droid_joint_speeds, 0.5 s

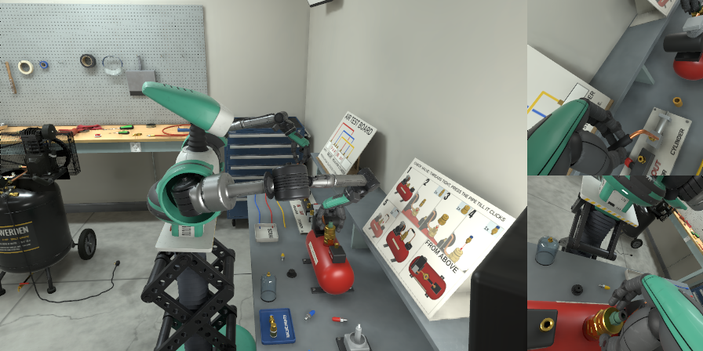R joints 110 19 -120 62 -31 94 62, 485 -90 207, -1 -1 -100, -87 48 0, 40, tips 15 19 125, 24 74 125, 6 74 125, -10 40 65, -21 39 59. L joints 84 91 -64 113 101 -68 -7, 443 351 302, 1 0 -100, -87 50 -1, 8, tips 15 -35 124, 24 -58 125, 6 -58 125, -10 -43 56, -22 -42 51. Torso joints 300. Base. Camera 184 -1119 818, 6 93 -37, 100 -6 0

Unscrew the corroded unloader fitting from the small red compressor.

[0.04, 0.00, 0.02, -0.01, 0.01, 0.05, 0.02, 0.59, 0.000, 0.000, 0.000, 0.000, 0.000, 0.000, 0.000, 0.000, 0.000, 0.000, 0.001, 0.002, 0.000, 0.000, 0.000, 0.00, 0.00, 0.00, 0.00, 0.00, 0.00, 0.00, 1.00, 0.000, 0.000, 0.000, 0.000, 0.000, 0.000, 0.000, 0.000, 0.000, 0.000, 0.000, 0.000, 0.000, 0.000, 0.000, 0.000, 0.000, 0.000, 0.000]
